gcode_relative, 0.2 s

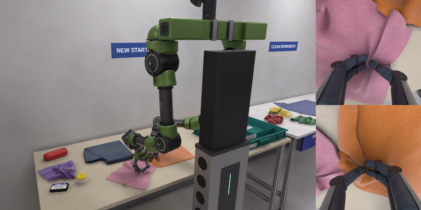R 419 75 33, 0 0 -100, 41 -91 1, 0, tips 0 -12 144, 12 1 141, -12 2 142. L 325 218 17, 3 0 -100, -64 -77 -2, 1, tips 0 8 141, 12 -10 144, -12 -10 144. Base. Camera -817 774 815, 83 -49 -28, -51 -86 0

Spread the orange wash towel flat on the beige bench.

T1 G91 G1 X2.6 Y-2.3 Z1.2 A-0.4 B0.2 C-7.9 S0.0
T2 G91 G1 X-5.0 Y-9.8 Z3.3 A-0.2 B-0.4 C1.7 S0.0
